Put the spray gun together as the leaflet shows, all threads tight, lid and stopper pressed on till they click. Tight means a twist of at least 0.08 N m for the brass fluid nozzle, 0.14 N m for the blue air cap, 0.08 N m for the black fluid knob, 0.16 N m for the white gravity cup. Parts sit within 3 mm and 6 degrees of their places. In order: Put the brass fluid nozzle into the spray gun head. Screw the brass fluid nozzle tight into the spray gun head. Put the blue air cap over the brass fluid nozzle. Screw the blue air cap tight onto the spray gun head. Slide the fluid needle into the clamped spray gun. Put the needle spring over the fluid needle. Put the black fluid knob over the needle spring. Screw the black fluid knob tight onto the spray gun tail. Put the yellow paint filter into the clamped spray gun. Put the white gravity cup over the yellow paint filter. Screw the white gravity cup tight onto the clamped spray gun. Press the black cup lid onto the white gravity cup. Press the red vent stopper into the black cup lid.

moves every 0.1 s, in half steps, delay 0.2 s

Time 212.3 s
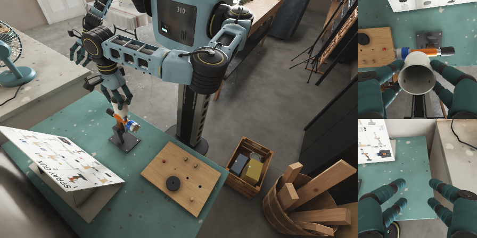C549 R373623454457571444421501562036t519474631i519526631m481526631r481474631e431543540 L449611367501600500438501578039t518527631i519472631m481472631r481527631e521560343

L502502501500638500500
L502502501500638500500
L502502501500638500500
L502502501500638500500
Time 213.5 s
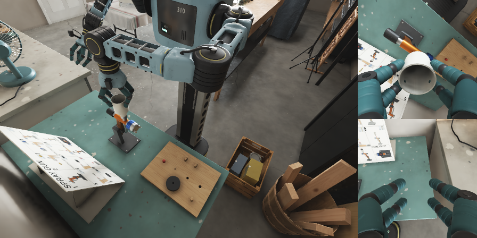C549 R373623454457571444421501562036t519474631i519526631m481526631r481474631e431543540 L449611367499600499599501488039t518527631i519472631m481472631r481528631e522559343

hold
L502498501
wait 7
Lt500493499m501513497r501487497
Lt500497500i500506499m500506499r500494499
Lt500501500i500499500m500499500r500501500
Lt500502500i500497500m500497500r500502500
Lt500504500i500495500m500495500r500504500
Lt500506500i500493500m500493500r500506500
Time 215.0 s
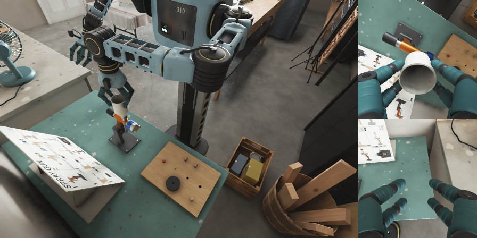C549 R373623454457571444421501562036t519474631i519526631m481526631r481474631e431543540 L449611367500600499599500487041t519529631i519472631m481471631r481529631e522558343

Lt500506500i500495500r500506500
Lt500504500m500497500r500504500
Lt500501500r500501500
L504500499500472500500
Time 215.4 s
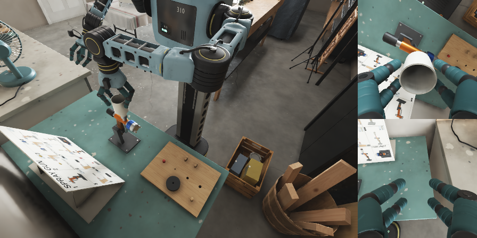C549 R373623454457571444421501562036t519474631i519526631m481526631r481474631e431543540 L449611367499600499599501487054t519535631i519466631m481465631r481535631e522558343

L504502501500424500500
L502500501500384500500
L502500501500366500500
L503498499500360500500
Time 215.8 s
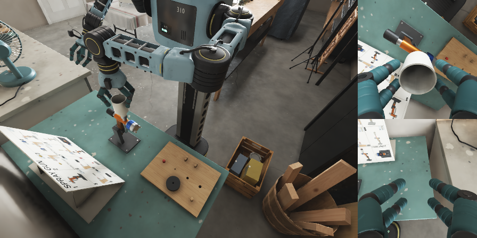C549 R373623454457571444421501562036t519474631i519526631m481526631r481474631e431543540 L449611367500600499597500523054t519535631i519465631m481465631r481535631e522559343

L504498499500358500500
L504498499499358502500
L504498501499360502500
L504498501499360502500
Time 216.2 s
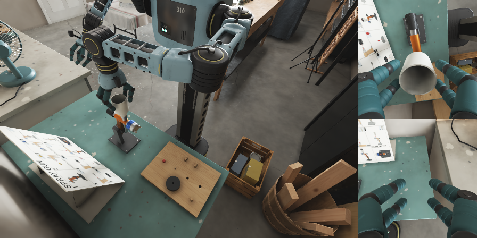C549 R373623454457571444421501562036t519474631i519526631m481526631r481474631e431543540 L449611367501600499556500583054t519535631i519465631m481465631r481535631e521559343

L504496501502358501500
L503496499502358501500
L503498499500358500500
L504498499499358502500
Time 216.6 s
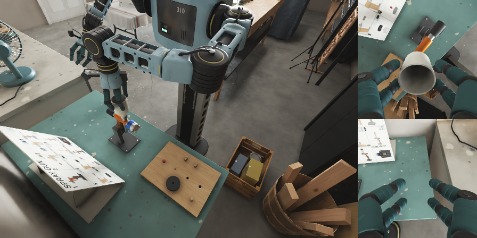C549 R373623454457571444421501562036t519474631i519526631m481526631r481474631e431543540 L449610367501600500464500593054t519535631i519465631m481465631r481535631e522560343

L504498501497358501500
L504498501500360500500
L504498501500360500500
L504500501500358500500
